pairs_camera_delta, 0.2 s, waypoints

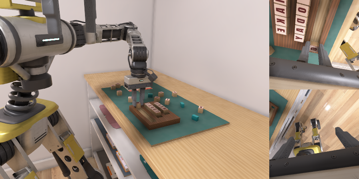R -111 -118 340, -2 94 33, -26 32 -91, 110. L 14 57 783, -2 94 33, -91 12 -40, 23. Base. Camera 365, 2 -94 -33

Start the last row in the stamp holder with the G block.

R: position x=+1 y=-1 z=+0 | L: position x=+0 y=+4 z=+3 grip=-23
